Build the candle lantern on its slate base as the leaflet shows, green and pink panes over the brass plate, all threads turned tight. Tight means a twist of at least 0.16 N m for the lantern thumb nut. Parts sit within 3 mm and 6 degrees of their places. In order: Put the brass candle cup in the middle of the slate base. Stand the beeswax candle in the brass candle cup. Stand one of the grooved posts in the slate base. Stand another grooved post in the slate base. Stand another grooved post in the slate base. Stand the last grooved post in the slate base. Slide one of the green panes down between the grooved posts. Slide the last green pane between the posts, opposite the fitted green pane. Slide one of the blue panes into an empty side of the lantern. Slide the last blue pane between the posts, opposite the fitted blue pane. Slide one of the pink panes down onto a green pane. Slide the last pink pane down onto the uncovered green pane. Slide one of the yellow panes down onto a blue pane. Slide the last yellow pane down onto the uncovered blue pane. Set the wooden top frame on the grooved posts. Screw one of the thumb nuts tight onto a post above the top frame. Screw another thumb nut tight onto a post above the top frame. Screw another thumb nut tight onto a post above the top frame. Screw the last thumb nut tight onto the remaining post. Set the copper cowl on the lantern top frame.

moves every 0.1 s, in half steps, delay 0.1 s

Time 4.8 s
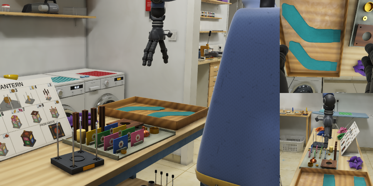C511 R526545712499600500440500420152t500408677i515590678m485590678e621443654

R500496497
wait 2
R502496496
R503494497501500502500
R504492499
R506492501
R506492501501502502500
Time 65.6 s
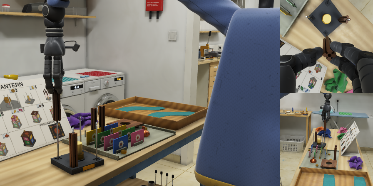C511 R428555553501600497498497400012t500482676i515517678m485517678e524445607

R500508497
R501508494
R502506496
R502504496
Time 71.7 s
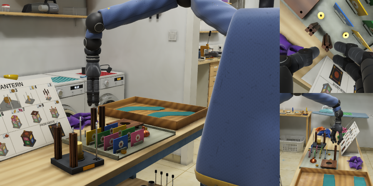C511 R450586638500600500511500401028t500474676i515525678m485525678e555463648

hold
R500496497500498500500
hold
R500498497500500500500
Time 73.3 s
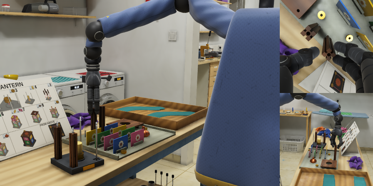C511 R450594639500600500513500401028t500474676i515524678m485525678e553469650

Rt500504500i500496500m500496500
Ri500496500m500496500
Rt500504500i500496500m500496500
Ri500495500m500496500
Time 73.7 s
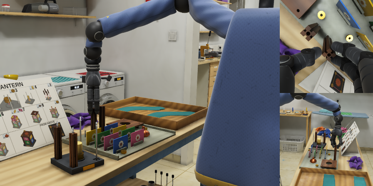C511 R450595639500600500513500401017t500479676i515519678m485519678e553469650

Rt500499500i500501500m500496500
Rt500499500i500499500m500501500
Rt500505498i500496498m500498499
Rt500509497i500493498m500496498
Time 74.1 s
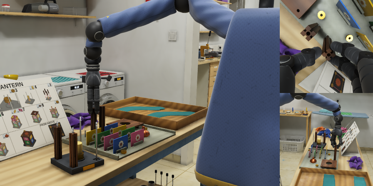C511 R450595639500600500513500401016t500479676i515518678m485516678e553469650

Rt500509497m500495498
R500494497
R500478497
R502456496e504480492
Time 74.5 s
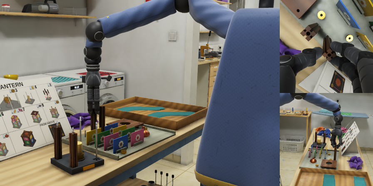C511 R450594639500600500513500401013t500482676i515517678m485516677e553469650

R502432490e509464485
R505418478500502500500
R508420450500504500500
R511432422i500493497m500495498
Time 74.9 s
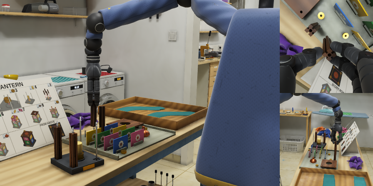C511 R451583637499600500512500401012t500482676i515517678m485516677e556462648

R513444405499504498500t500508497i500492497m500494498
R515454401499506498500t500509497i500491497m500493498e495474481
R515458398499506498500t500510497i500491497e494474479
R515458395499504498500e491478479
